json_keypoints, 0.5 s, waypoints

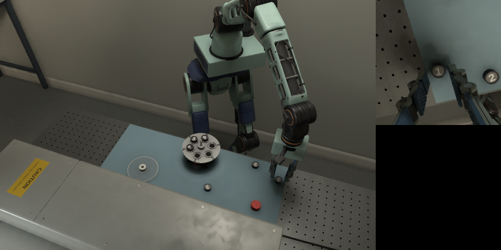R 629 -33 46, 1 0 -100, -61 -79 -1, 35. Camera 1124 -484 941, -66 18 -73, 29 96 -2
{"arm": {"points": [628.0, -32.8, 166.2, 645.7, -11.0, 46.4, 612.4, -54.2, 46.0]}}

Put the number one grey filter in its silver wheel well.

{"arm": {"points": [628.1, -32.6, 146.7, 639.2, -19.1, 26.8, 618.8, -45.7, 26.7]}}
